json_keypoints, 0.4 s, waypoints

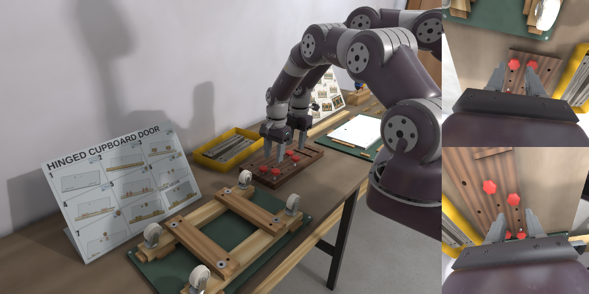R 505 -160 122, 0 1 -100, -100 1 0, 43. L 506 -24 121, 0 1 -100, 100 0 0, 43. Base. Camera -18 716 636, 65 -60 -47, -69 -72 -3
{"right": {"points": [504.7, -160.5, 242.0, 536.3, -159.8, 122.0, 473.6, -159.2, 121.9]}, "left": {"points": [506.3, -24.9, 241.5, 537.6, -24.1, 121.4, 474.8, -24.3, 121.5]}, "base": [0.0, 0.0, 0.000]}

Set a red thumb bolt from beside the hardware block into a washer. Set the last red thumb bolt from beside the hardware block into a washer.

{"right": {"points": [504.6, -156.6, 242.6, 536.2, -156.4, 122.7, 473.5, -155.8, 122.5]}, "left": {"points": [506.1, -21.2, 241.7, 537.5, -21.0, 121.7, 474.7, -21.1, 121.7]}, "base": [1.6, -17.7, -0.002]}
